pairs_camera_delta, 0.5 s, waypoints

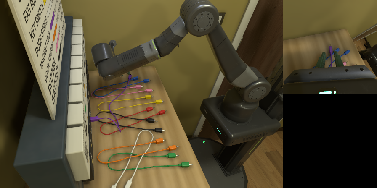R -80 -103 963, 30 20 93, 95 -14 -27, 28. Camera 643, 7 -73 -68

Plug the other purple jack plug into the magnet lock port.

position x=+16 y=+7 z=+43 rotation rx=-1.6 ry=+1.5 rz=+0.9
